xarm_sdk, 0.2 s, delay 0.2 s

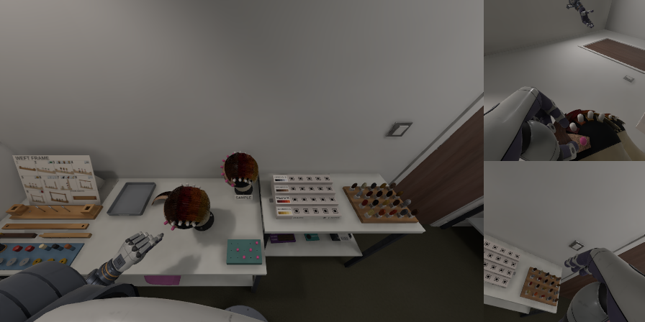R 456 -427 774, 0 0 -100, 100 0 0, 96, tips 15 -12 123, 21 106 124, 4 106 125, -13 107 122, -28 104 102. L 280 365 244, 87 -41 -27, -6 45 -89, 12, tips 15 -28 124, 15 -66 125, 6 -43 74, -10 -40 66, -22 -39 59. Base. Head 13 44. Camera 130 19 856, 70 17 -70, 23 -97 0
right.set_servo_cartesian([455.8, -426.7, 774.5, -180.0, 0.0, 90.1])
right.set_gripper_position(850)
right.move_thumb(14.9, -12.0, 123.1)
right.move_index(21.1, 105.6, 124.2)
right.move_middle(3.9, 106.3, 125.3)
right.move_ring(-12.5, 106.7, 121.6)
right.move_little(-28.1, 104.3, 102.2)
left.set_servo_cartesian([280.2, 365.4, 243.8, -106.7, 21.3, -121.4])
left.set_gripper_position(104)
left.move_thumb(15.3, -27.8, 124.4)
left.move_index(15.2, -65.7, 125.3)
left.move_middle(6.5, -43.4, 73.7)
left.move_ring(-9.7, -40.2, 65.8)
left.move_little(-21.5, -39.2, 59.2)
base.move(0.0, 0.0, 0.0)
head.move(13.4, 44.1)

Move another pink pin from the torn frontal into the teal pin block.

right.set_servo_cartesian([456.0, -426.8, 774.4, -180.0, 0.0, 90.1])
left.set_servo_cartesian([316.3, 385.1, 242.1, -96.2, 22.1, -117.2])
left.move_thumb(15.3, -27.9, 124.4)
left.move_index(15.2, -66.1, 125.4)
left.move_middle(6.2, -43.5, 73.4)
left.move_ring(-9.7, -40.3, 65.3)
left.move_little(-21.3, -39.3, 59.3)
